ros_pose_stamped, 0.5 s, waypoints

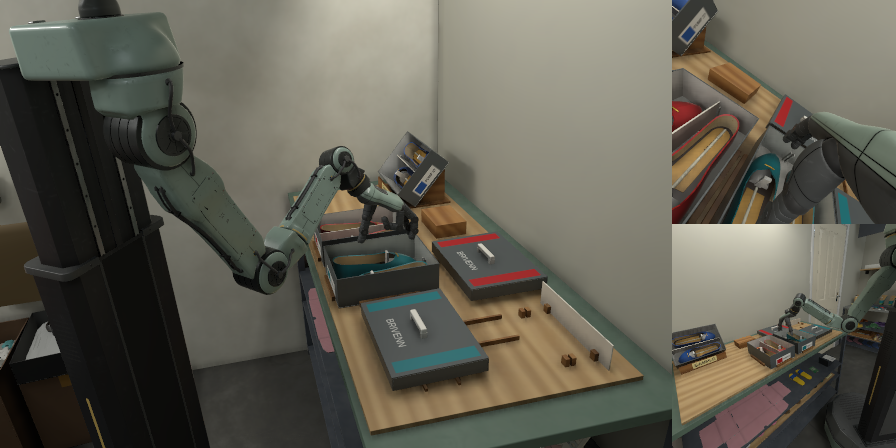R 276 575 127, 0 1 -100, 86 52 0, 115, tips 19 -12 148, 31 125 149, 8 125 150, -13 48 80. Base. Camera 732 -659 767, -40 82 -41, 91 41 -7
pose: {position: {x: 0.2761, y: 0.5746, z: 0.1275}, orientation: {x: -0.491, y: -0.871, z: -0.003, w: 0.004}}
gripper: {position: 0.1152}
thumb: {thumb_x: 0.0191, thumb_y: -0.0124, thumb_z: 0.1476}
index: {index_x: 0.0306, index_y: 0.1249, index_z: 0.1493}
middle: {middle_x: 0.0079, middle_y: 0.1247, middle_z: 0.1500}
ring: {ring_x: -0.0134, ring_y: 0.0481, ring_z: 0.0797}
base: {forward: 0.0000, left: 0.0000, turn_left: 0.000}

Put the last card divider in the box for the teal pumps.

pose: {position: {x: 0.2983, y: 0.5677, z: 0.1348}, orientation: {x: -0.491, y: -0.871, z: -0.003, w: 0.003}}
gripper: {position: 0.0930}
thumb: {thumb_x: 0.0190, thumb_y: -0.0002, thumb_z: 0.1487}
index: {index_x: 0.0305, index_y: 0.1117, index_z: 0.1502}
middle: {middle_x: 0.0079, middle_y: 0.1088, middle_z: 0.1500}
ring: {ring_x: -0.0134, ring_y: 0.0481, ring_z: 0.0798}
